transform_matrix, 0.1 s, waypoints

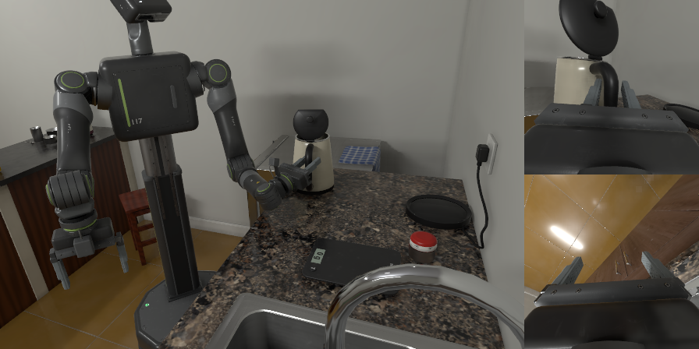R 641 -235 89, 0 0 -100, 0 100 0, 110. L 432 435 150, -31 91 28, 95 32 0, 36. Camera 1371 -111 580, -85 33 -40, 39 92 -6
right matrix: -1.000 0.000 -0.002 0.641 0.000 1.000 -0.001 -0.235 0.002 -0.001 -1.000 0.089; gripper: 0.110
left matrix: 0.088 0.946 -0.311 0.432 -0.269 0.323 0.907 0.435 0.959 0.004 0.283 0.150; gripper: 0.036

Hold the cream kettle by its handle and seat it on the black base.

right matrix: -1.000 0.000 -0.001 0.642 0.000 1.000 -0.001 -0.235 0.001 -0.001 -1.000 0.088
left matrix: 0.098 0.947 -0.307 0.427 -0.280 0.322 0.904 0.450 0.955 -0.003 0.297 0.149
